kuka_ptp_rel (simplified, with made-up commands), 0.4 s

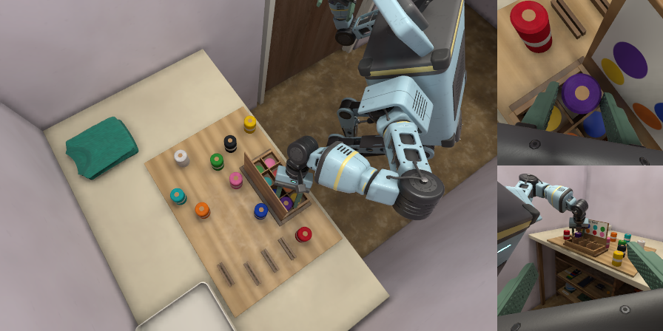R joints 67 7 -1 133 -78 85 -32, 371 -61 243, -12 99 2, 95 11 28, 110. L joints 70 121 -45 129 -104 86 120, 288 614 83, -8 55 -83, 99 14 0, 52. Torso joints 277. Base. Camera 336 867 1051, 11 -31 -94, -93 -38 1

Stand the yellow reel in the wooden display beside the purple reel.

L: PTP_REL {A1 0.47, A2 1.48, A3 6.18, A4 -1.19, A5 4.90, A6 4.05, A7 -3.26}
